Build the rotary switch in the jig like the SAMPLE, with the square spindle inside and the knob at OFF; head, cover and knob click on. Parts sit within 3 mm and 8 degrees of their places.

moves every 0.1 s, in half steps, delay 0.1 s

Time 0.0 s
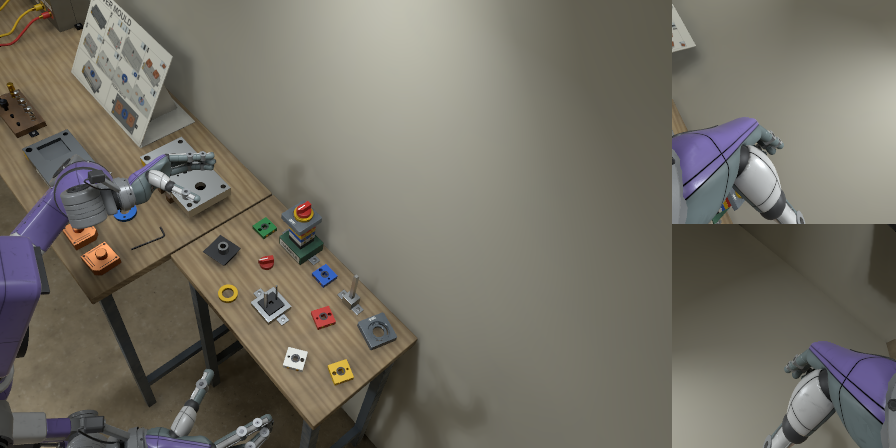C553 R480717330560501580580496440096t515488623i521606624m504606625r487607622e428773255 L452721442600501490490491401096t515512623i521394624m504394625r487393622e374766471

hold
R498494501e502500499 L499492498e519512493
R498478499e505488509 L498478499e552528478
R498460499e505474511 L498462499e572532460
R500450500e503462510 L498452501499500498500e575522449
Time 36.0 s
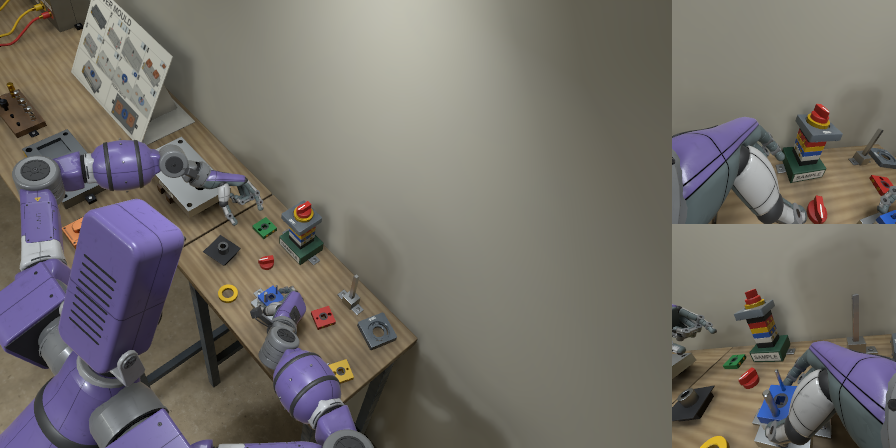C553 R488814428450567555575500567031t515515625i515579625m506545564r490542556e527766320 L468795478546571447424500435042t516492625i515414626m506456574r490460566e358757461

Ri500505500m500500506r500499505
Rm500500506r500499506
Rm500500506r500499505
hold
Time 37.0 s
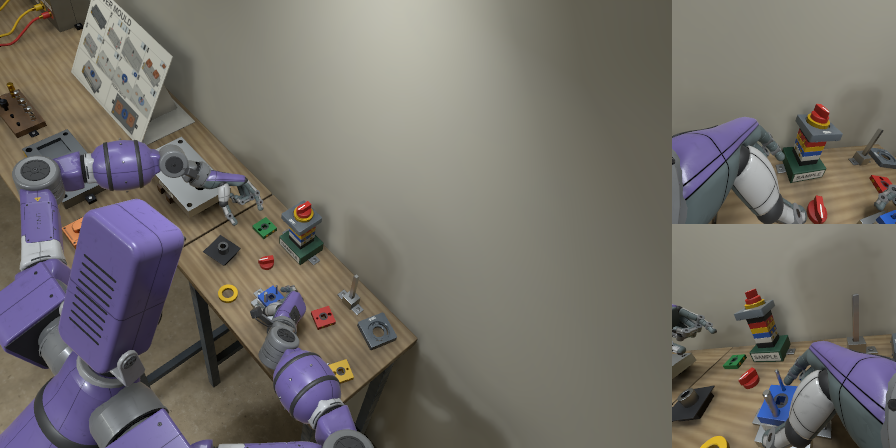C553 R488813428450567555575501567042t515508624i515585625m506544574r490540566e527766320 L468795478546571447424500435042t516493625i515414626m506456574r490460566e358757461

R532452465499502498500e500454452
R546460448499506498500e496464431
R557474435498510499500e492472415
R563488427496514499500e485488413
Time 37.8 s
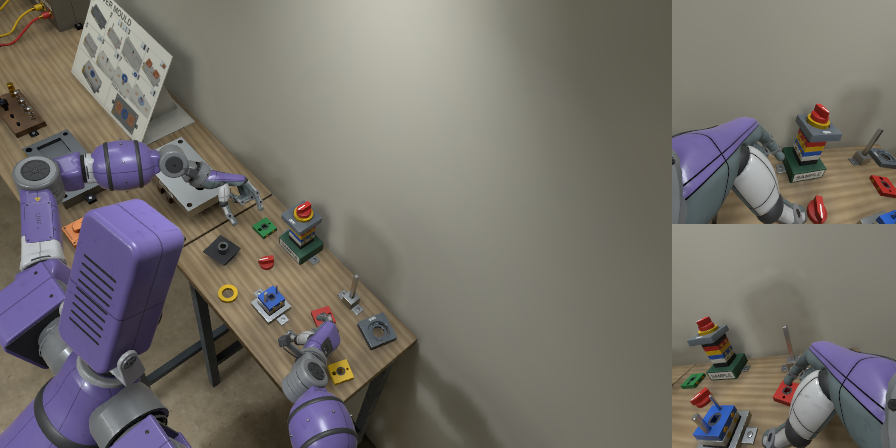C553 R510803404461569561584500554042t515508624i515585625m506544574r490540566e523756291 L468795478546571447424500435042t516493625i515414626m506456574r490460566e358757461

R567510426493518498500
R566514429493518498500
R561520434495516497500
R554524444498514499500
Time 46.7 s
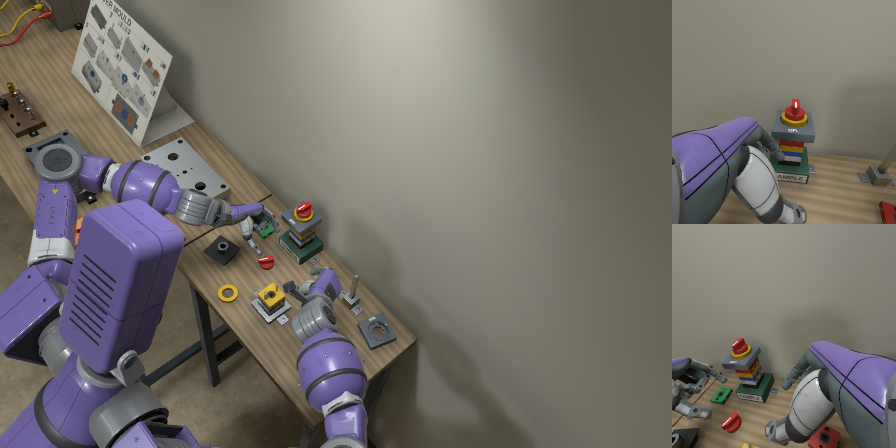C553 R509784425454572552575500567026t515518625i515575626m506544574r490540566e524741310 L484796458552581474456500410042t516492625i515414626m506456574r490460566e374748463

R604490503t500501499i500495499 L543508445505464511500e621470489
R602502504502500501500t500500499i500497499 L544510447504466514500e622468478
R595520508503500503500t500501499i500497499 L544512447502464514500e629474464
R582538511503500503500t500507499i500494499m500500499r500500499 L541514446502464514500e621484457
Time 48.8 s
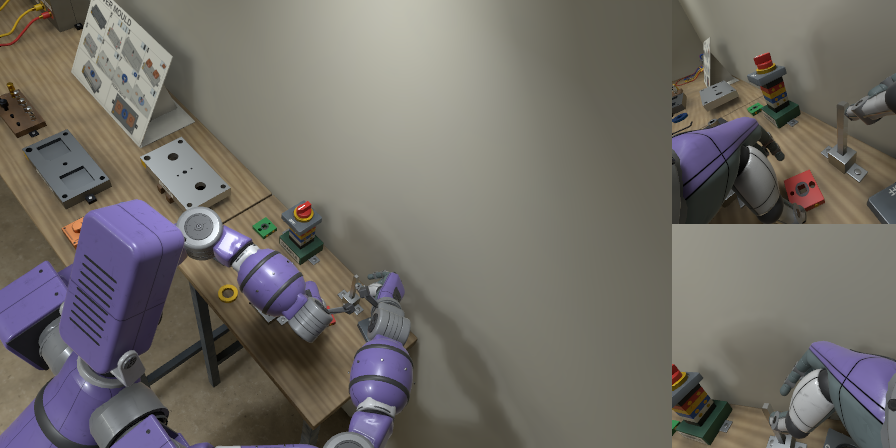C553 R542791429451568554574500567013t515527624i515567625m507544574r490541566e527753315 L516811421528595512539500408042t516492625i515414626m506456574r490460566e450753429

L508542506e502550501
L505534505e502540499
L505528503e501528498
L504516499e499516498
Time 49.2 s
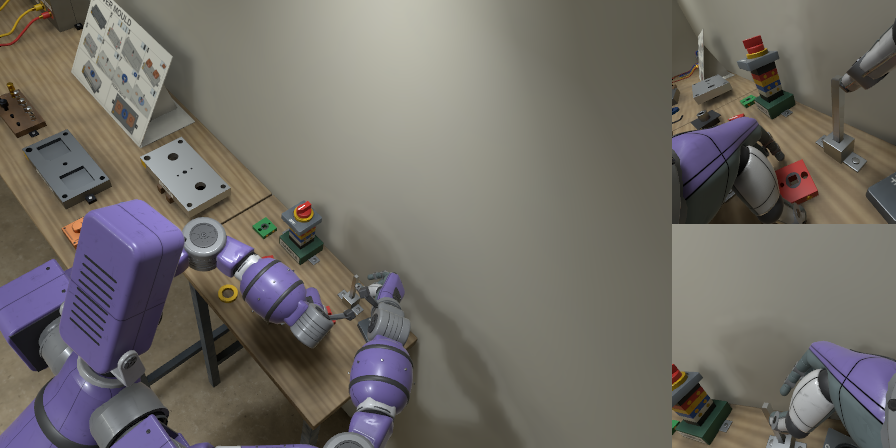C553 R542791429451568554574500567013t515527624i515567625m507544574r490541566e527753315 L518820422528595512538500408042t516492625i515414626m506456574r490460566e451763430

hold
hold
Lt500498500i500502500
Lt500492500i500507500
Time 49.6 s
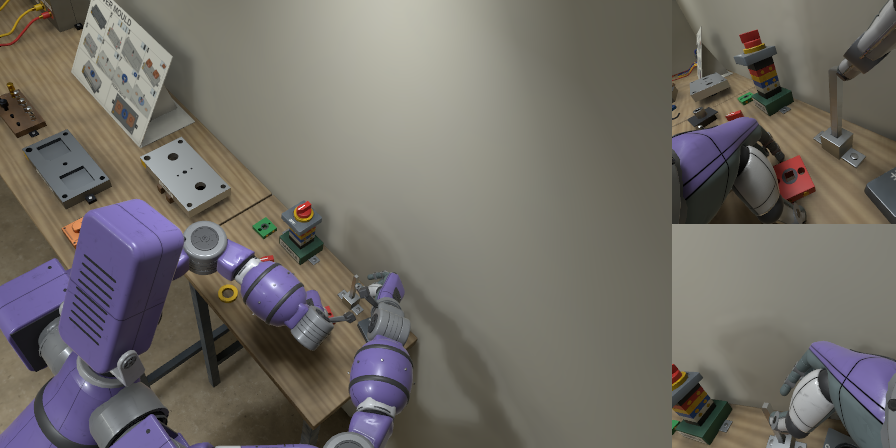C553 R542791429451568554574500567013t515527624i515567625m507544574r490541566e527753315 L518822422529595511538500408042t516492625i515414626m506456574r490460566e451765429

Lt500489500i500511500
Lt500489500i500511500
Lt500491500i500505500
Lt500501500
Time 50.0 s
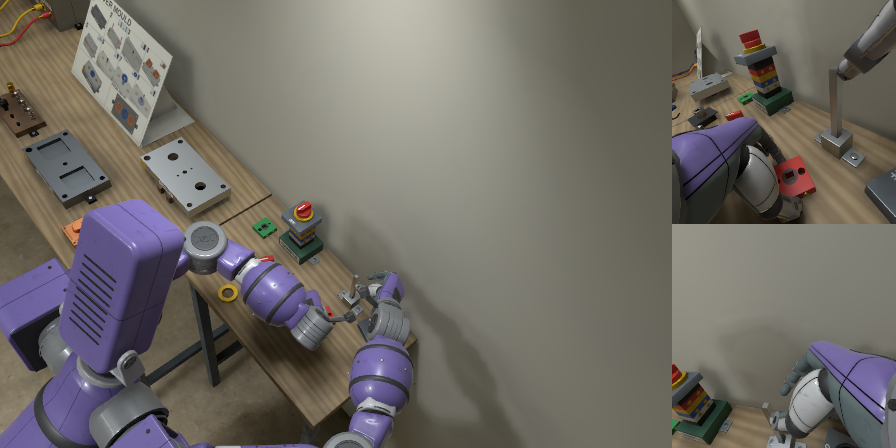C553 R542791429451568554574500567013t515527624i515567625m507544574r490541566e527753315 L518822422529595511538500408029t515483625i515423626m506456574r490460566e451765429

Lt500497499i501507499m500500499r500499499
Lt500493499i501512498m500500497r500500497
L500498500t500490498
L500488500t501487498i501512498m500500497r500500497e499504502
L500474500t501486498m500500497r500500497e495506505
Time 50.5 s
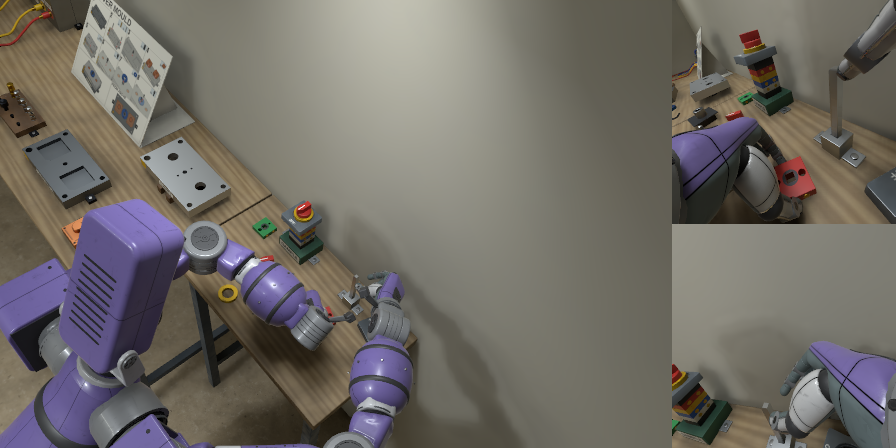C553 R542791429451568554574500567013t515527624i515567625m507544574r490541566e527753315 L518822422529595511538500408029t515484625i515426625m506456571r490460563e451765429

L500466500t501487498m500500497
L500464500i501512498m500500497r500499497
L500478500502500499500
L500492500m500500497r500499497
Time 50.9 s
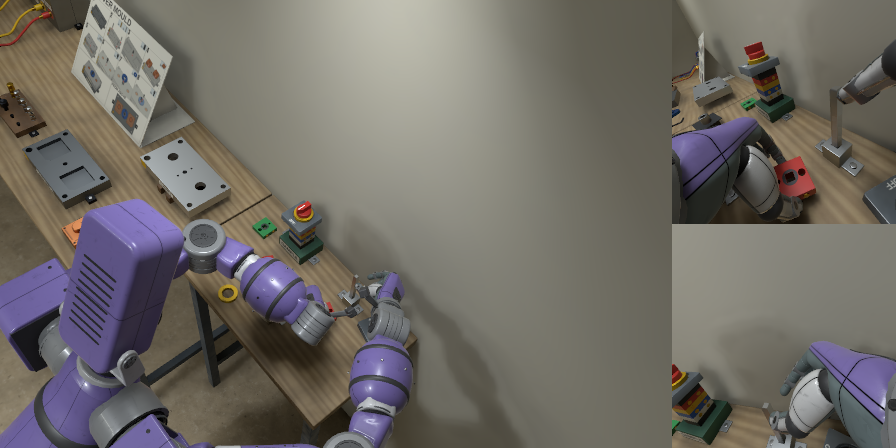C553 R542791429451568554574500567013t515527624i515567625m507544574r490541566e527753315 L518815422529595511538500408028t515483624i515426625m506456568r490460560e451764430

hold
hold
L496476501500506500500t501488499m500499498r500499499
L490454503500512500500e487462520
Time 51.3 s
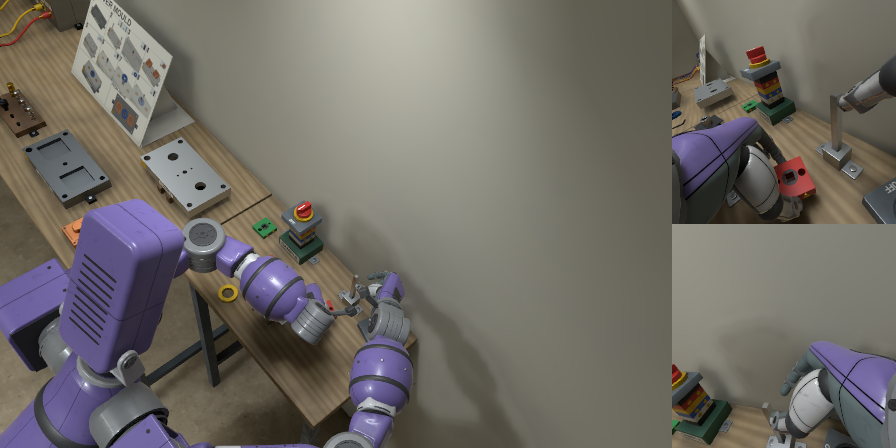C553 R542791429451568554574500567013t515527624i515567625m507544574r490541566e527753315 L518814422529595512538500408028t515483624i515426625m506456565r490459557e451763430

L487454506500522500500e479446528
L485466506500532500500e470458537
L485474506500538500500e462470543
L485480506500538500500
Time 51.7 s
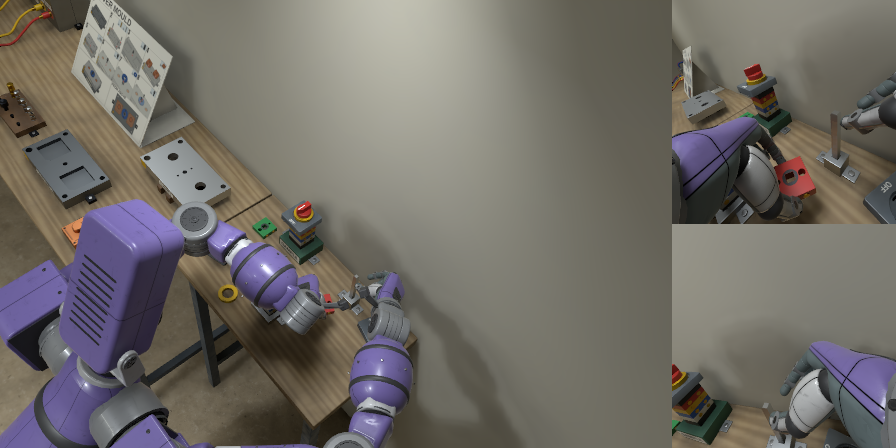C553 R542791429451568554574500567013t515527624i515567625m507544574r490541566e527753315 L516805422531595508523500403029t515484625i515426625m506455564r490458557e446755436

L486482508500538500500
L485486506498538501500
L485486506498538501500
L487488506500538500500
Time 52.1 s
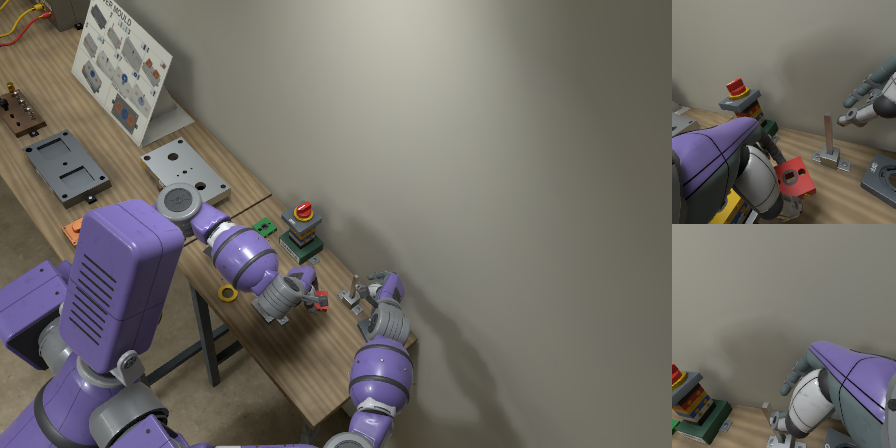C553 R542791429451568554574501567013t515527624i515567625m507544574r490541566e527753315 L513802423531595498494500400028t515484625i515426625m506455564r490458557e437751445

L489490505500538500500
L489490505500538500500
L487490507500538500500
L487492507500538500500
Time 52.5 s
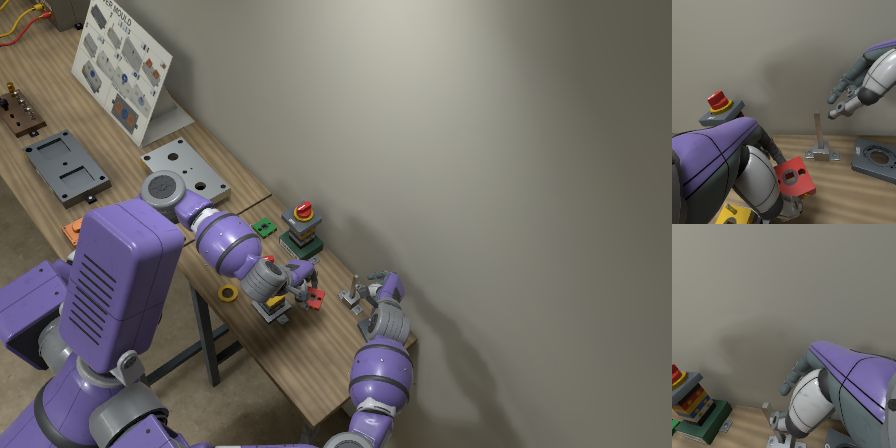C553 R542791429451568554574500567013t515527624i515567625m507544574r490541566e527753315 L510799424529595490466500406028t515484625i515426625m506455564r490458557e428751452

L487494506498536501500
L488494503498538501500
L489492505499538498500
L487494506499538498500
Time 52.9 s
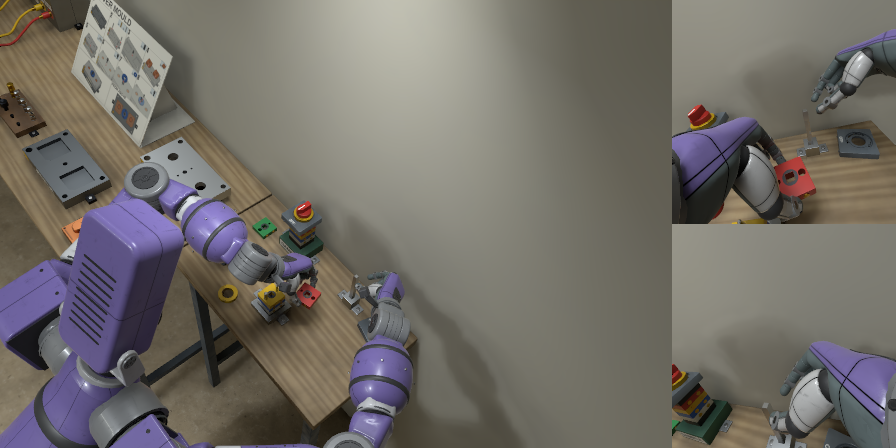C553 R542791429451568554574500567013t515527624i515567625m507544574r490541566e527753315 L507798425525595482441500419028t515484625i515426625m506455564r490458557e418752457

L487496506500538500500
L489494507500538500500
L489494505498538501500
L489496505498538501500e468500511
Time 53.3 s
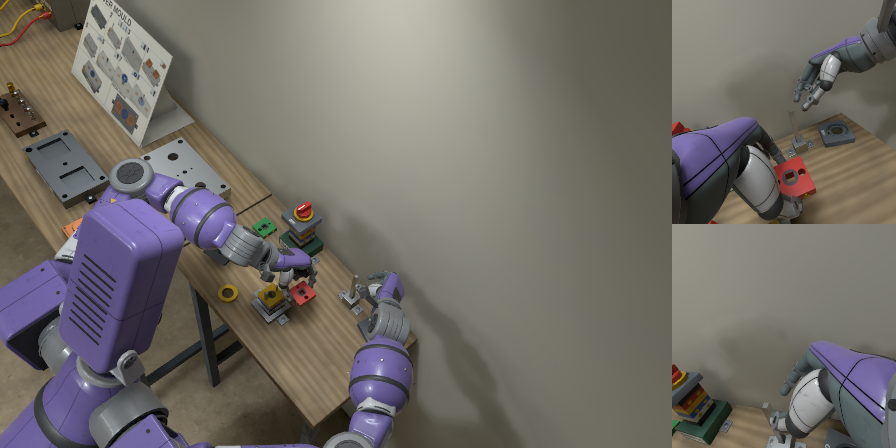C553 R542791429451568554574500567013t515527624i515567625m507544574r490541566e527753315 L504796426519595475421500439029t515484625i515426625m506455564r490458557e409754461

L489496505500538500500
L489496505500538500500
L489496505500538500500
L489498505500538500500
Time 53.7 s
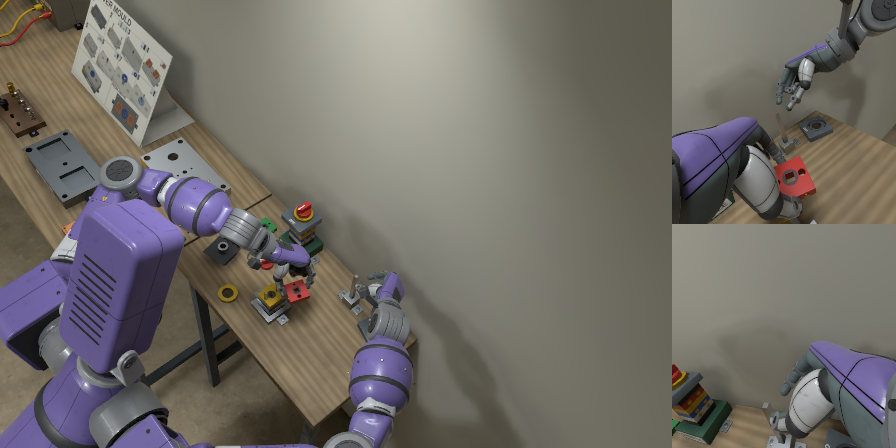C553 R542791429451568554574500567013t515527624i515567625m507544574r490541566e527753315 L501796426511595470407500464028t515484625i515426625m506455564r490458557e404755463

L489498505500538500500
L488498503500538500500
L490498503499538498500
L488500503500538500500
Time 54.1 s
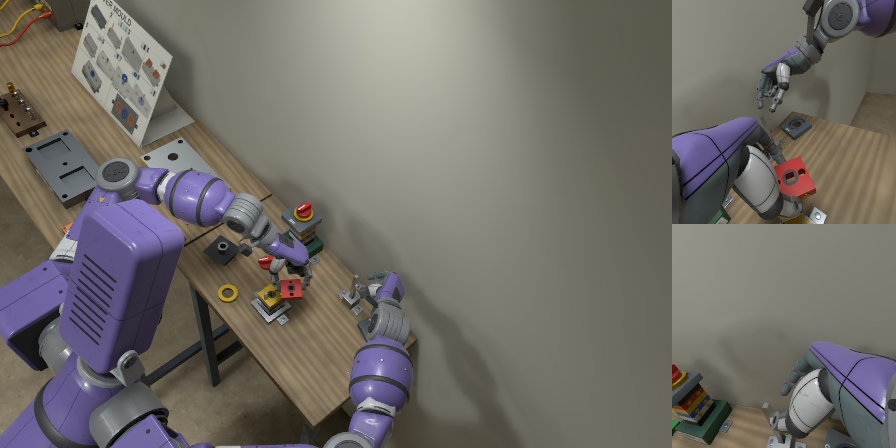C553 R542791429451568554574500567013t515527624i515567625m507544574r490541566e527753315 L499795427503595468400500492028t515484625i515426625m506455564r490458557e402757464

L488498503500538500500
L488498503500538500500e510508497
L489500505500538500500e514506496
L490500503500538500500
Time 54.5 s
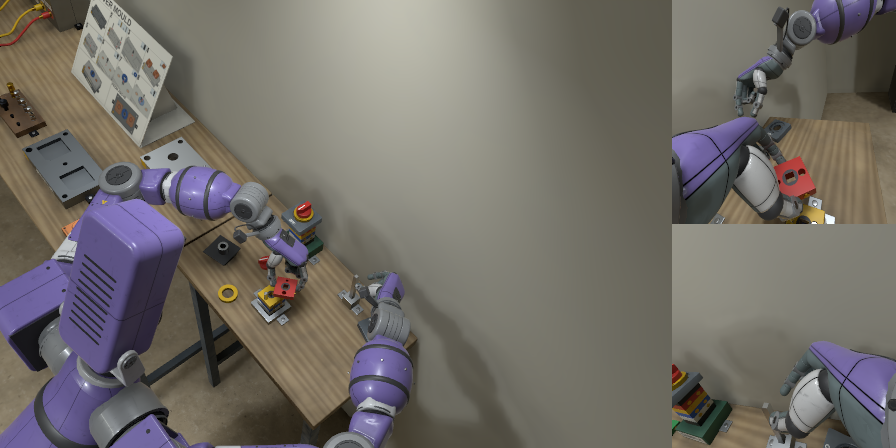C553 R542791429451568554574500567013t515527624i515567625m507544574r490541566e527753315 L496795428494595468402500520028t515484625i515426625m506455564r490458557e403760463

L490502503500538500500
L488502503500538500500
L486502504500540500500
L486502504500538500500
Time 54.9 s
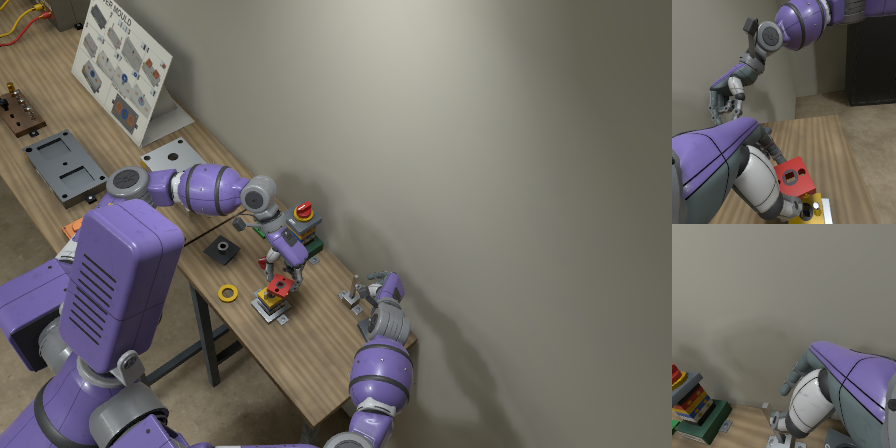C553 R542791429451568554574500567013t515527624i515567625m507544574r490541566e527753315 L493795428485595471412501547028t515484625i515426625m506455564r490458557e408763462

L488504501500536500500
L488508501501534502500
L490514503501524502500
L490518503500516500500
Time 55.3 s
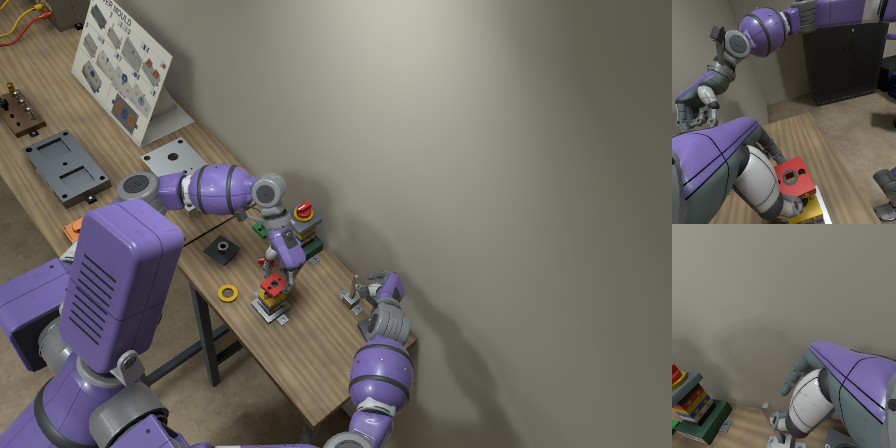C553 R542791429451568554574500567013t515527624i515567625m507544574r490541566e527753315 L490796429478595476428501569028t515484625i515426625m506455564r490458557e413765460

L494514502
hold
hold
hold
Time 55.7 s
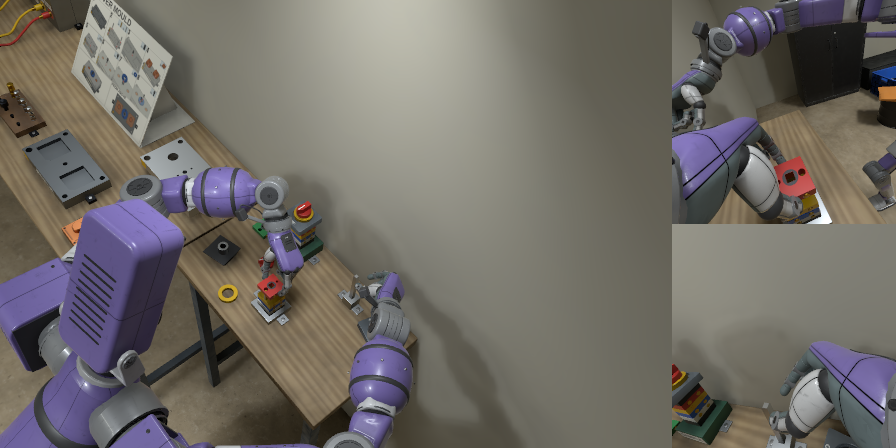C553 R542791429451568554574500567013t515527624i515567625m507544574r490541566e527753315 L489799429477595478433501574028t515484625i515426625m506455564r490458557e414766460

L500504500502500501500
L500508500e500496500
L500510500e504496501
L501510502501500502500
L500516500
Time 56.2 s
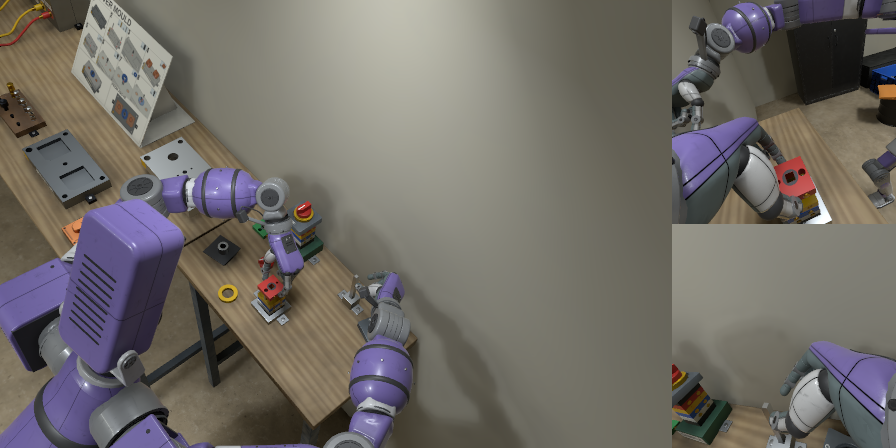C553 R542791429451568554574500567013t515527624i515567625m507544574r490541566e527753315 L489800429476595479433500574028t515484625i515426625m506455564r490458557e414766460

L500520500
L500524500
L500522500t501490499i501509499m500500499r500499499
L500512500t500497500i500503500m500500499r500499500
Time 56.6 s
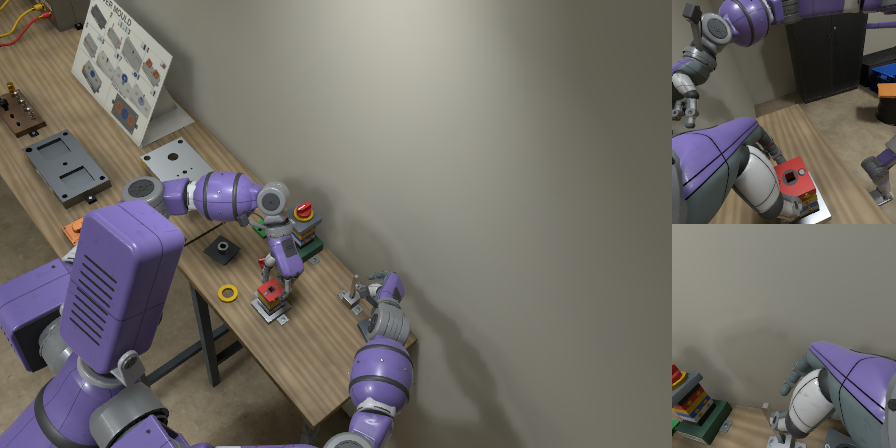C553 R542791429451568554574500567013t515527624i515567625m507544574r490541566e527753315 L489804430475595479433499574028t515484625i515426625m506455564r490458557e414768460

L500504500t500501500i500499500m500500501r500501500
Lt500502500i500499500m500500501r500501501
Lt500502500i500498500
Lt500502500i500498500
Lt500505500i500494500m500500501r500500501
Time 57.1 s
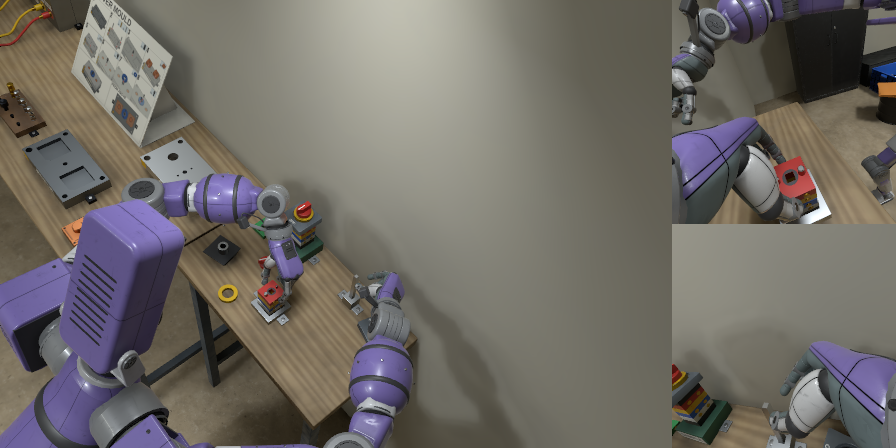C553 R542791429451568554574500567013t515527624i515567625m507544574r490541566e527753315 L489806430475595479433499574032t515486625i515423626m506455564r490458557e414768460

Lt500507500i500491500m500501505r500501505
Lt500505500m500502507r500502506
Lm500501507r500501506
Lm500500505r500501504
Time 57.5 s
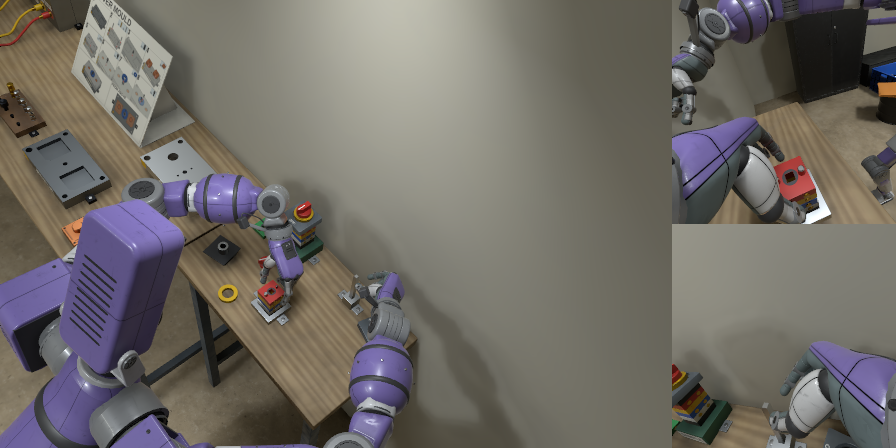C553 R542791429451568554574500567013t515527624i515567625m507544574r490541566e527753315 L489806430475595479433499574042t515492625i515415626m506457569r490460562e414768460

Lm500500503r500500503
Lm500500502
hold
hold
R494514508 L505474503
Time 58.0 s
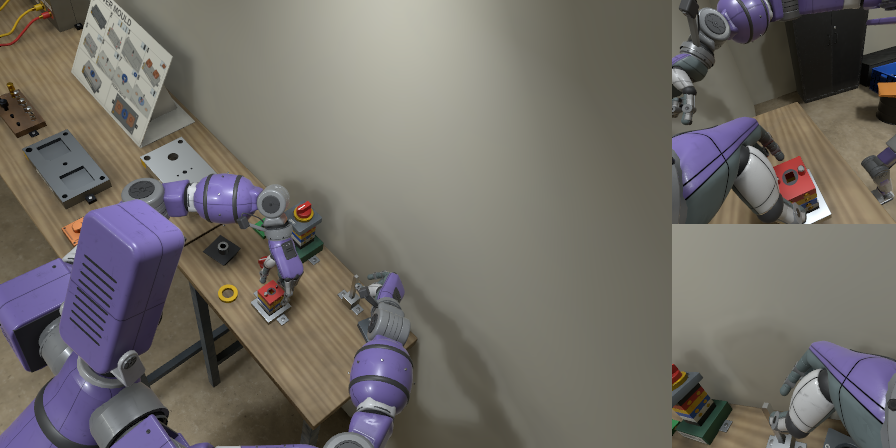C553 R542791429451568554574500567013t515527624i515567625m507544574r490541566e527753315 L489806430475595479433499574042t515493625i515414626m506457574r490460566e414768460

R487530514502500499500 L505450509500498500500
R482538517 L491446527499490502500
R484534517 L473462545495480505500t500499500i500501500e467478515
R487530514 L462476553492472508500t500494500i500507500e447486518
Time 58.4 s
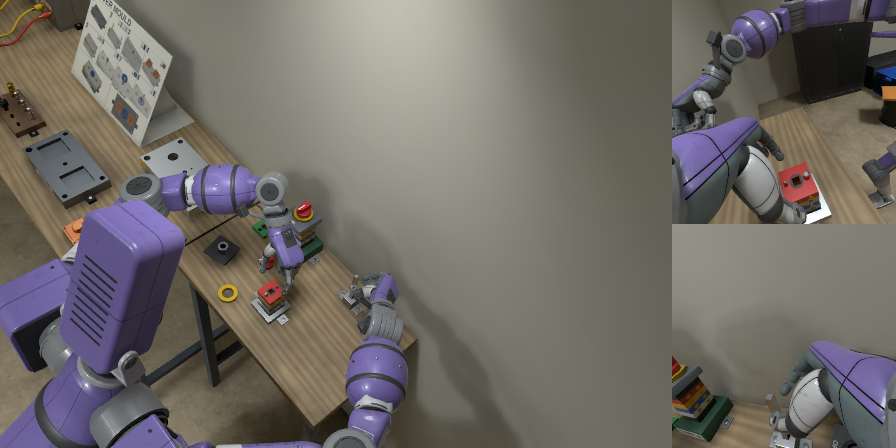C553 R539797432451568555574500567013t515527624i515567625m507544574r490541566e527754317 L488797433475594477429498571042t515492625i515414626m506457574r490460566e414765460

R490522511t500502500i500498500 L459492554490466509500t500490500i500511500e437500519
R497512505t500504500i500496500 L458502553488466509500t500491500e438508516
Rt500504500i500496500 L458504553487466507500t500497499i501504499e438504515
R500500500t500504500i500495500 L460504550487466506500t499502500i500501500
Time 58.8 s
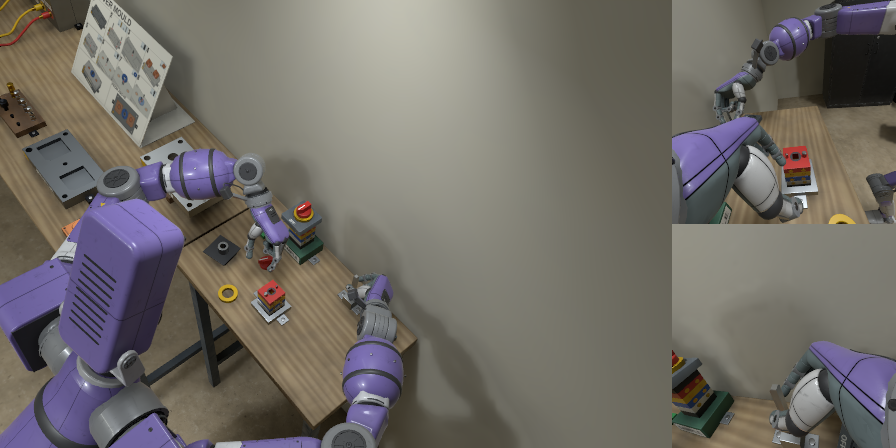C553 R538801434451568555574500567009t515530624i515564625m507543574r490541566e527755319 L479795445477590464414499551028t515483625i515424626m506457574r490460566e401764464

Rt500503500i501495500 L459506548489466505500t500502500i500501500
Rt500503500i501495500 L458508551487464506500t500496500i500505500
Rt500503500i501495500 L459510548486466504500t500498500i500501500
Rt499504500i500495500 L457512549488466503500t500497500i500499500
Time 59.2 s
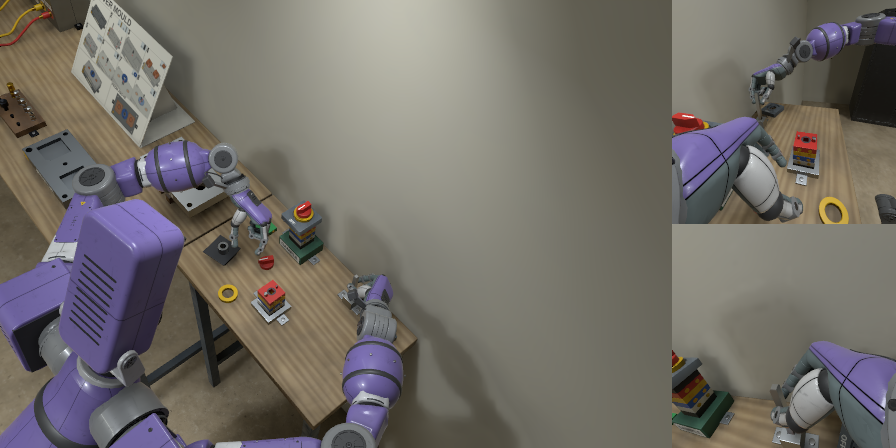C553 R538801434451568555574500567002t515533624i516558625m507543574r490541566e527755319 L470796455485585450404499527027t515483625i515427625m506457574r490460566e387766465

Ri500495500 L457514549488466503500
Rt500502499i500497499r500500499 L455514547486466502500
R500498500t501506498i501493497m500500498r500500498 L456516545485466500500
R500490500t502511496i502490495m500500497r500500497 L456520545487466499500
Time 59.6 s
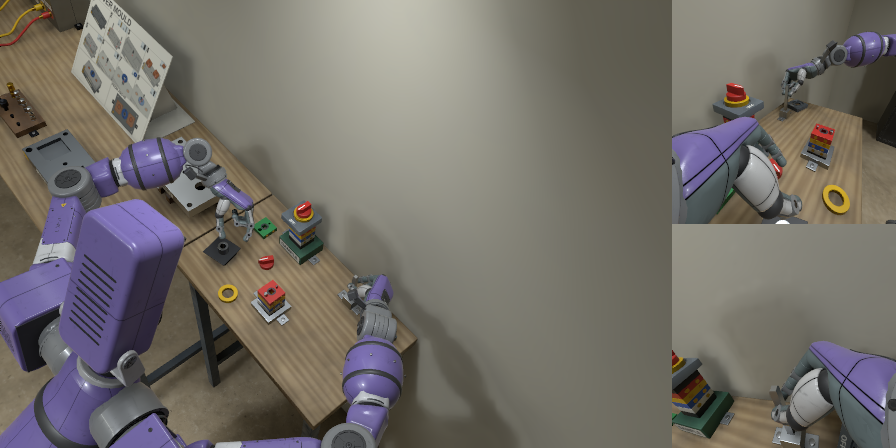C553 R538801434451568555574500567001t515534624i516556626m506543574r490541566e527755319 L461799464498580440400499502026t515482625i515425625m506457574r490460566e373768464

R500480500m500500497r500500497 L459524540487470499500e445496488
R500470500t502512496i502490496m500500497r500500497 L466528530492478500500e458496488
R500466500t501511497m500500497r500500497 L479526514496488499500
R502464499m500500497r500500497 L489518505498494501500
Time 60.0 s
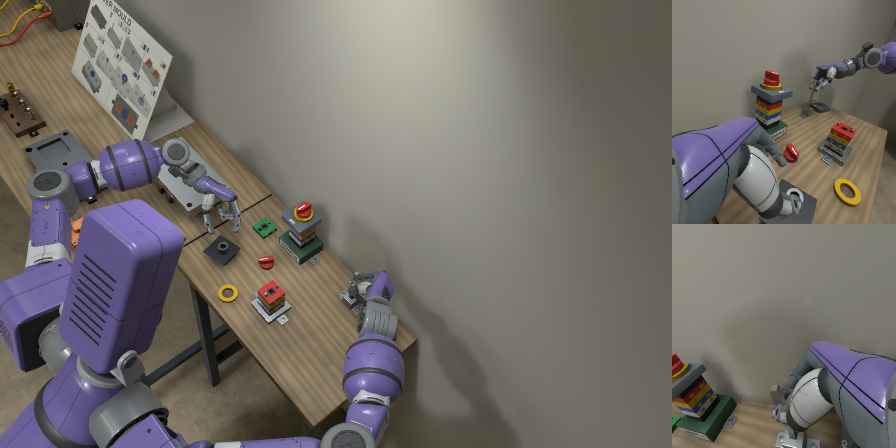C553 R538796434451568555574500567000t515536624i516556625m507544570r490541562e527754319 L453804471511575435402499483026t515482625i515425625m506457574r490460566e362768462

R502468499m500500497r500500497
R500480500
Rm500500497r500501497
hold
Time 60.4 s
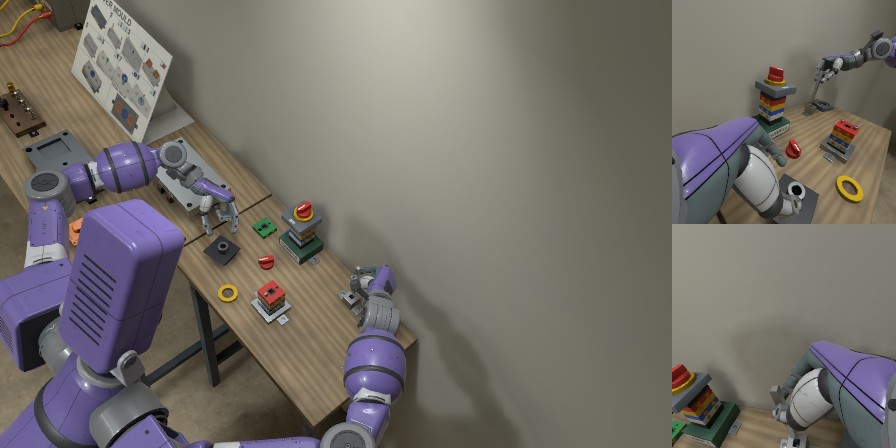C553 R538791434451568555574500567000t515536624i517556625m507544567r490541559e526751318 L453806472512575434402499481026t515482625i515425625m506457574r490460566e360769461

Rm500500497r500501498
R498496499
R487476499t502510497m500501498r500501499
R474454497500502500500
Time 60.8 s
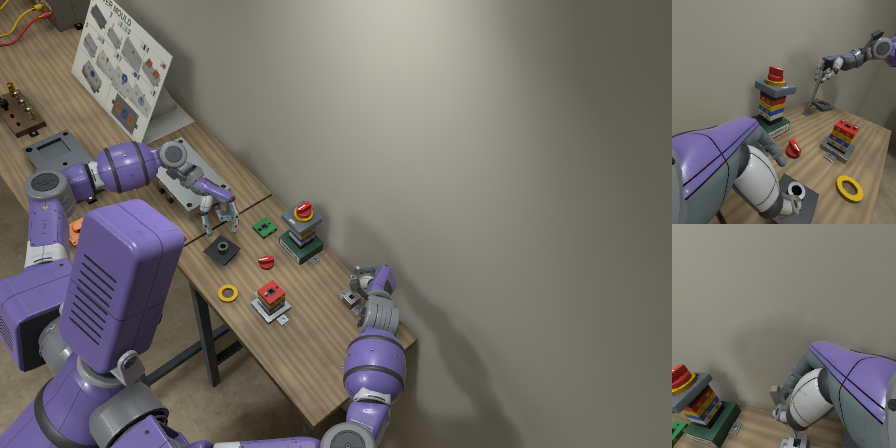C553 R537790434451568555574500567000t515536624i517556625m507544564r490542557e526751318 L453806472512575434402499481026t515482625i515425625m506457574r490460566e360769461

R445446494
R419450491499502502500e484432486
R402460489497504503500e484440486
R398472490497504503500e489466490
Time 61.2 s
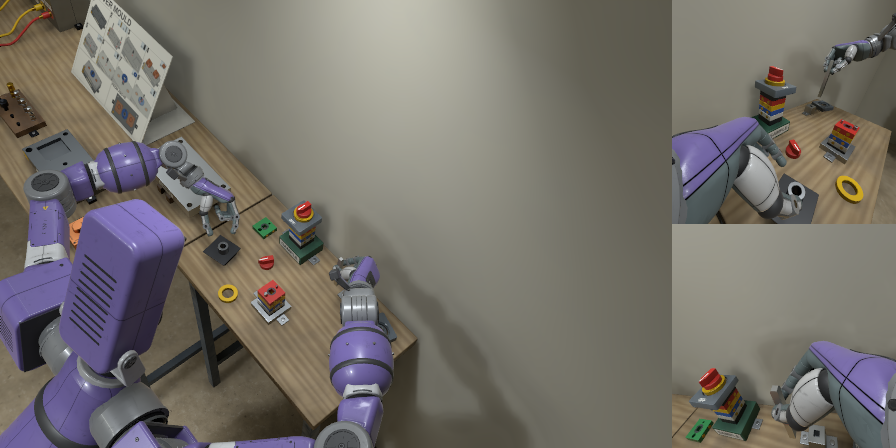C553 R524779432452568555576501565000t515536624i517556625m507545563r490543556e524741315 L453806472512575434402499481026t515482625i515425625m506457574r490460566e361769461

R398484490497504503500
R394490489497504503500
R398496490
R409504491499502502500
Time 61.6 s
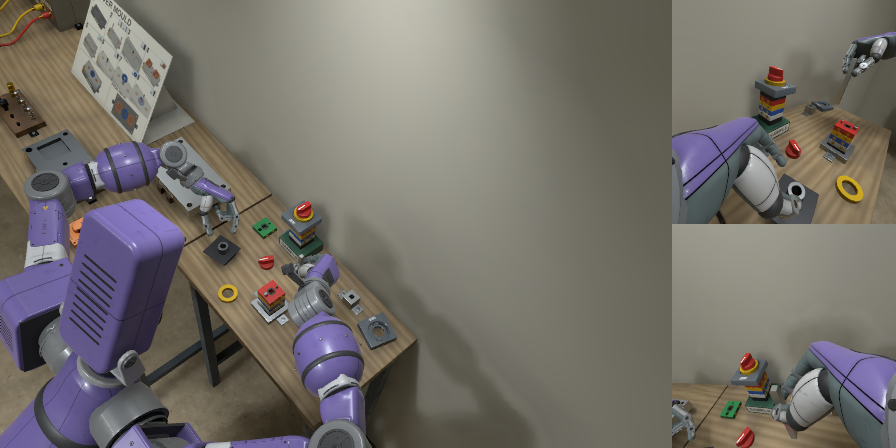C553 R502776430453569555578503563000t515536624i517556625m507545563r490543556e522734314 L453806472512575434402499481026t515482625i515425625m506457574r490460566e361769461

R430514494499502502500
R453518496499502502500
R479512497
hold
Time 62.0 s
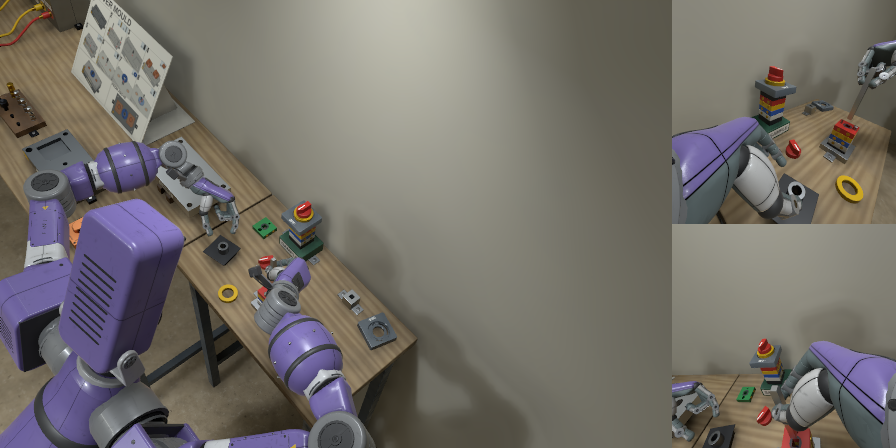C553 R488779428453569556579504562000t515536624i517556625m507545563r490543556e522735318 L453806472512575434402499481026t515482625i515425625m506457574r490460566e361769461

hold
hold
R501500502498498499500
R501502502497496497500e495486503
